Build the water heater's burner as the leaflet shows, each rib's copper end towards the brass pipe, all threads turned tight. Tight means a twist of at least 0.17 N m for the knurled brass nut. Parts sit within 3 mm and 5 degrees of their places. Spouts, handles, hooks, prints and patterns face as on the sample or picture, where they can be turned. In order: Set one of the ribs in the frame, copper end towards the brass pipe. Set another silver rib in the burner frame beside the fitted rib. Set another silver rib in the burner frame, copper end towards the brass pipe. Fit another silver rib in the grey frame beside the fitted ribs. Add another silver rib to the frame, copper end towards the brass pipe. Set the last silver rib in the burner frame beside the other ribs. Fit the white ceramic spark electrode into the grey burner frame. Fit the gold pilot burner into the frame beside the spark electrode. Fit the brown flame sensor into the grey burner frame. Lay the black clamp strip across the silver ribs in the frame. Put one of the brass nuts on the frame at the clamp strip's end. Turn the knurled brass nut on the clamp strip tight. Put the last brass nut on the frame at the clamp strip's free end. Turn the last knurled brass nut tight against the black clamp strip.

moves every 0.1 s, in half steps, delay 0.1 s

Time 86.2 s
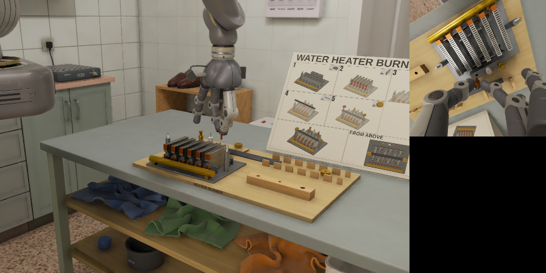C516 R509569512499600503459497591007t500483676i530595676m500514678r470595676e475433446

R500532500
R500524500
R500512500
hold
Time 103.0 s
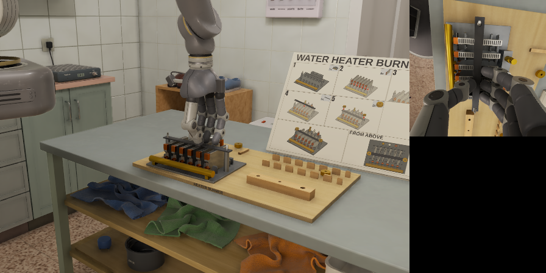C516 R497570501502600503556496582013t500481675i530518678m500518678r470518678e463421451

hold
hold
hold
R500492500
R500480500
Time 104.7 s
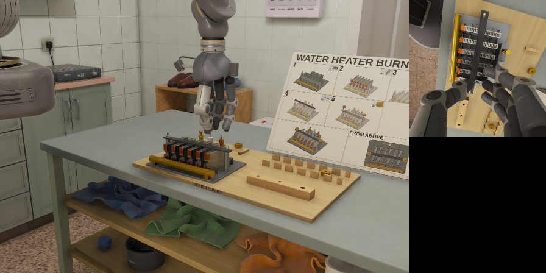C516 R503561500500600500545500589037t500469680i530533682m500530682r470532682e462419446

Rt500442501i500583488m500561500r500583489
Rt500448495i500568481m500552494r500570481
Rt500464494i500535483
Rt500481495i500516490r500516490
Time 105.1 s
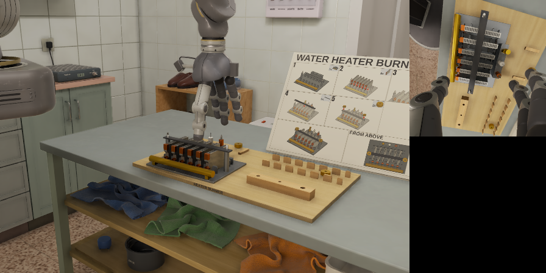C516 R503561500500600500545500589146t500417679i530610668m500586680r470610668e462419446

Rt500489496i500515489r500514489
Rt500495498
R503500501t500505499m500492500
R504500500500498500500t500511500m500489500
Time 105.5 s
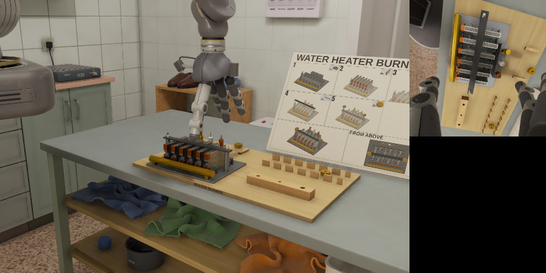C516 R503561500500600500545500589152t500409677i530624658m500588679r470623658e462420446

R507500500500496500500t500510499m500489499
R511500498500494500500t500509499m500490499
R517500496500492500500t500507499m500489500
R523500495500490500500t500507499m500488500
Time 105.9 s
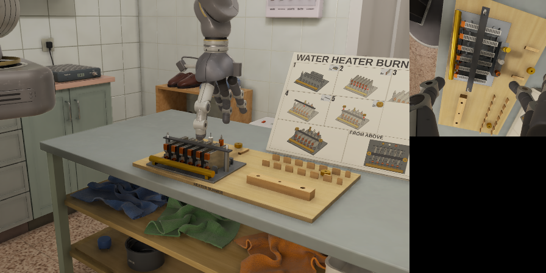C516 R505561499500600500541500591127t500422676i530624657m500573678r470624657e463421445

R527500494500488500500t500507500m500488500
R530500495500486500500t500507500m500488500
R532500494500484500500t500508500m500488500
R536500494500482500500t500508500m500488500
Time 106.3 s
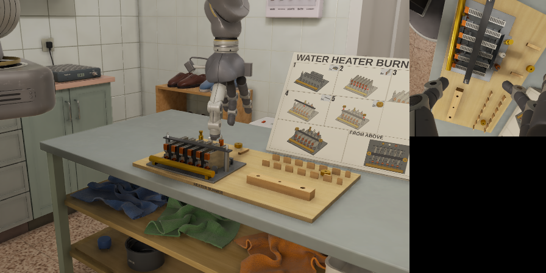C516 R513561498500600500529500596102t500431676i530624657m500556678r470624657e466423444

R541500493500480500500t500509500m500488500
R542500492500478500500t500509500m500488500
R544500491500478500500t500510500m500488500
R548500491499478498500t500510500m500488500
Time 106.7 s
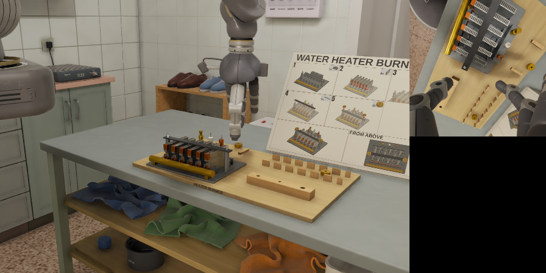C516 R522561496499600500514500599081t500439676i530624657m500544678r470624657e471428441

R548502491499478498500t500510500m500488500
R550504492500476500500t500509500m500488500e525528484
R551504491502476499500t500511500m500495500
R552506488502476499500t500511500m500495500
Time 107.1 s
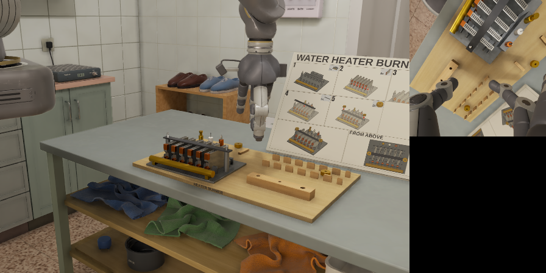C516 R533561494500600500496500600057t500450676i530624657m500531678r470624657e476434438

R550508489500474500500t500512500m500497500
R551508491499474498500t500512500
R551508491499476498500t500513500
R551510491500476500500t500503499m500495499
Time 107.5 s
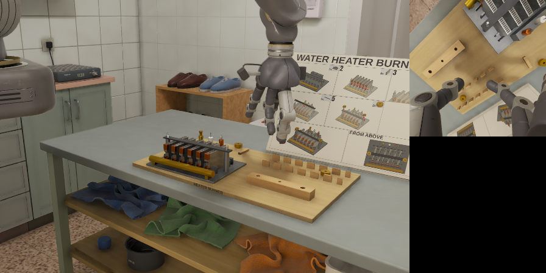C516 R546563491500600500473500596039t500465676i530624657m500528678r470624657e481441438

R550512492500476500500t500508497i500496503m500485495r500496504
R548512491499478498500t500503499i500500499m500498499r500501500
R547510492501478497500t500510498i500497503m500491497r500497503
R545512493502478499500t500501501i500503498m500508503r500502498
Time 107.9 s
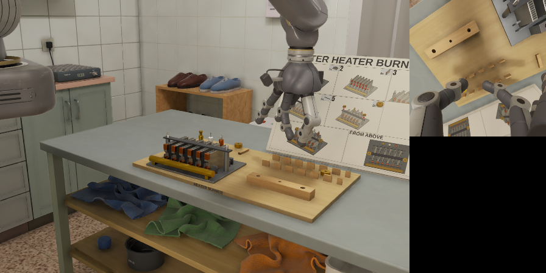C516 R557566489500600500456500590024t500471675i530623658m500519675r470622659e486450438

R542514492500480500500t500501501
R539512494499482498500
R537512495499482498500t500499501m500504501
R533512493500484500500r500503497
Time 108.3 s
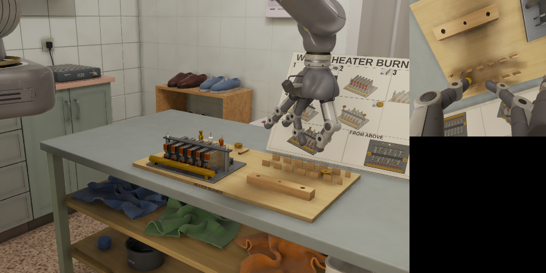C516 R565569488500600500445500583032t500471676i530625657m500526678r470623659e490458440

R531514492500486500500m500501500
R527512494501488497500
R521510496501490497500
R518510498500492500500
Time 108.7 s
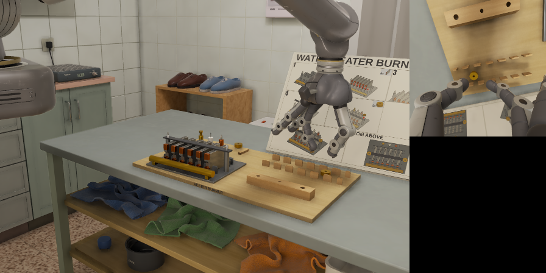C516 R571571487500600500437500578034t500470676i530625657m500527678r470622659e492464441

R513512499500494500500
R506510498499496498500
R502508499
R502506499
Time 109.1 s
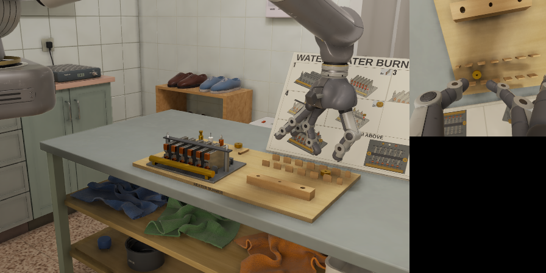C516 R572574487500600500434500575034t500470676i530625657m500527678r470622659e492467442

R502506499
R500506500
hold
R498502501
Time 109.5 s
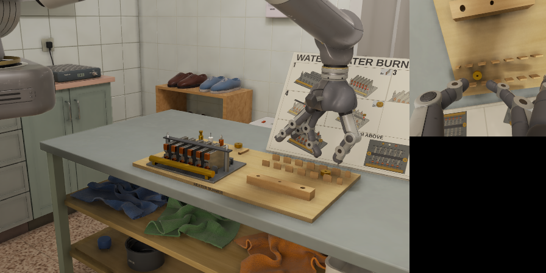C516 R573575486500600499434501576034t500470676i530625657m500527678r470622659e493468442

hold
R500500500
hold
hold
R500510500
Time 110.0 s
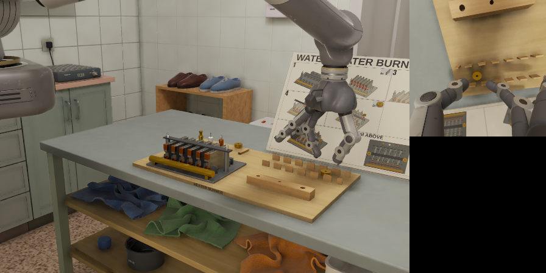C516 R573575487500600500434501576034t500470676i530625657m500527678r470622659e493468442

R499520498501500502500
R499532498
R502540499
R500534500502500499500
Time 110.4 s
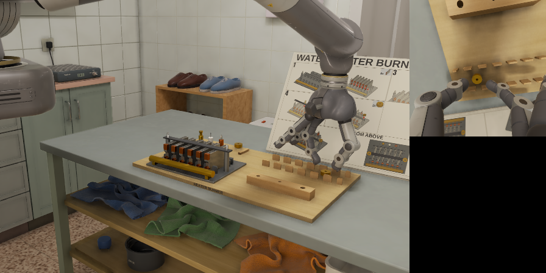C516 R573582486499600500435500576034t500470676i530625657m500527678r470622659e494473443

R498524501t500505500m500495500r500502498
hold
R500502500t500505500m500495500
Rt500505500m500495500
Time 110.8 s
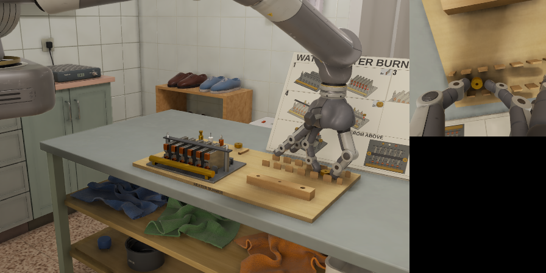C516 R572585486500600501434499576024t500475676i530625657m500522678r470621660e494474443

Rt500505500m500495500
Rt500505500m500495500
Rt500501499m500498499
Rt500504498i500498501m500493497r500502498
Rt500507497i500494505m500489495r500498502
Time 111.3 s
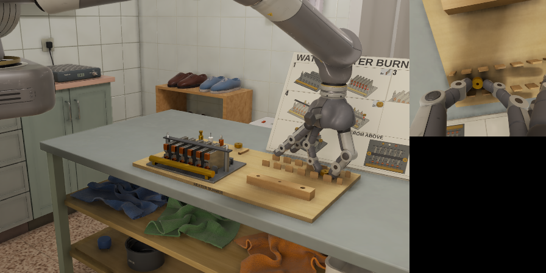C516 R572585486500600501434499575020t500477676i530624658m500520678r470621660e494474443

Rt500508497i500493506m500488495r500494505
R500498500i500492506m500489496r500492506
R500486500i500492506r500491506
R498468501i500492506r500493505e496482490
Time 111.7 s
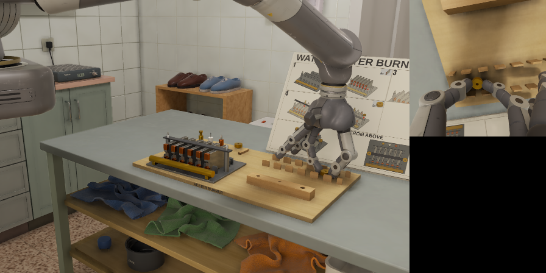C516 R572584486500600501434499575018t500477676i530615665m500519677r470612667e494474443

R493438500i500492505r500492505
R483416499i500492505r500492505
R462410503500498500500i500492505
R438420504i500492505r500495503
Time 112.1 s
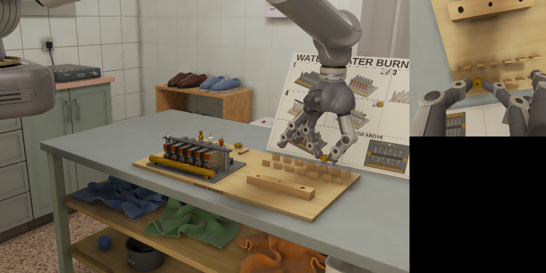C516 R568568487500600501434500575018t500477676i530605671m500519677r470604672e490460439

R415444504498498501500i500492504r500496502
R397466506e459420469
R388484507499498503500
R383496506i500497501r500498501
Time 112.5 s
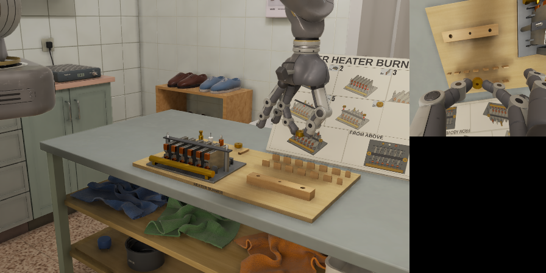C516 R546559488501600500433501574018t500477676i530597675m500519677r470600674e481441432

R379500508501498502500
R381502507
R392508505499498503500
R408516504
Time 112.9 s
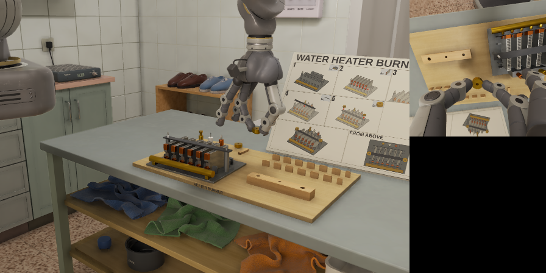C516 R523559489501600500432500573018t500477676i530595676m500519677r470599675e471428431

R439522505
R469520503
R488514500
hold
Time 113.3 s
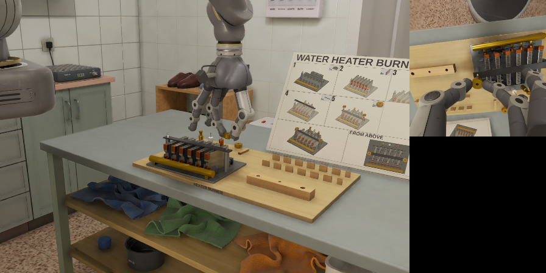C516 R511564490500600500432500573018t500477676i530595676m500519677r470599675e470426432

hold
hold
R502508499496500498500
R502518499495500496500e509508514
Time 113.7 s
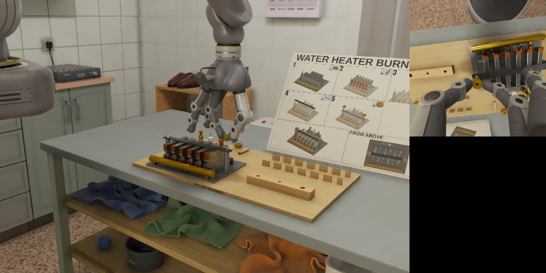C516 R512565490501600499432501573018t500477676i530595676m500519677r470599675e470427433

R501522502
R500520500
R499512498
hold
